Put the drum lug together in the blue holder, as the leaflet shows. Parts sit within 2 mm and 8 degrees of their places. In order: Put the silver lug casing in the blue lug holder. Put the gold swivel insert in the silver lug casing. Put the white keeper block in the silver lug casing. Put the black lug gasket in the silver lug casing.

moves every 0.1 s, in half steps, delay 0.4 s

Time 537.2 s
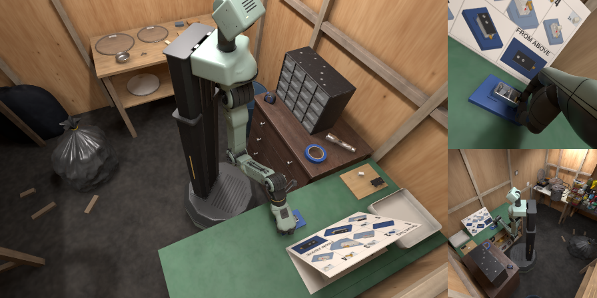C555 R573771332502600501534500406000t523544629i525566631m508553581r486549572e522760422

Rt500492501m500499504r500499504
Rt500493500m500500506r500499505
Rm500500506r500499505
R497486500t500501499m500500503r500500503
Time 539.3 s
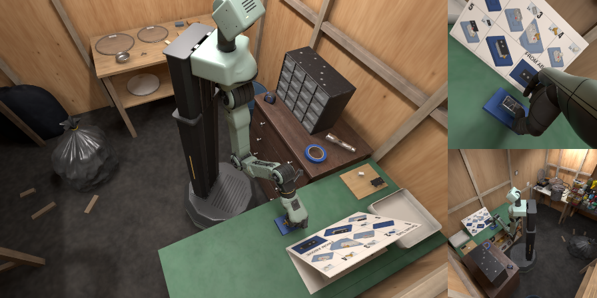C555 R584757339500600499551499414021t522529629i523584630m508552590r486548580e529759414

R614502562498470501500
R616500561497468500500
R614500562497468500500
R614498562497468500500
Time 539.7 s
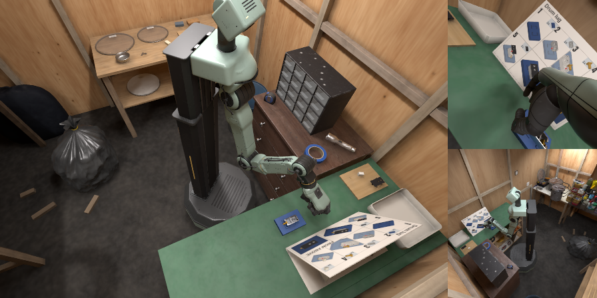C555 R609758352497600497570500429021t522529629i523584630m508552590r486548580e538757414

R614496562497468500500
R614496562497468500500
R614496562497468500500
R616496561496468498500
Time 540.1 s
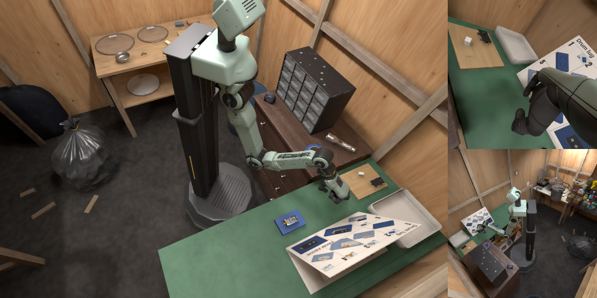C555 R634758366495600494585501448021t522529629i523584630m508552590r486548580e550754414

R613496560498468497500
R603500557498468497500
R590506549496470498500
R566516535498476497500
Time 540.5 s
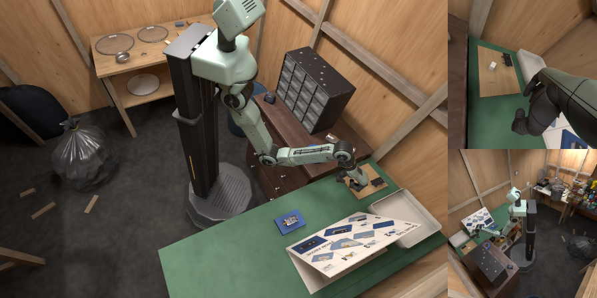C555 R660757380495599490595501470021t522529629i523584630m508552590r486548580e565747415

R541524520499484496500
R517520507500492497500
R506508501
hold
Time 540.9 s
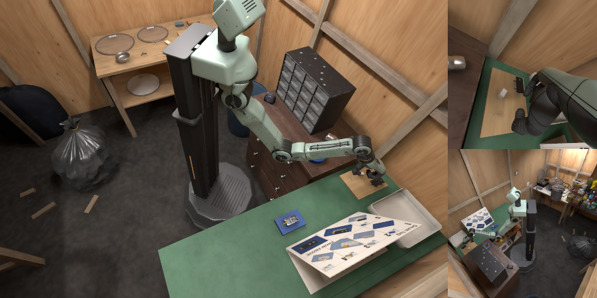C555 R682757392498599486600501494021t522529629i523584630m508552590r486548580e579738416

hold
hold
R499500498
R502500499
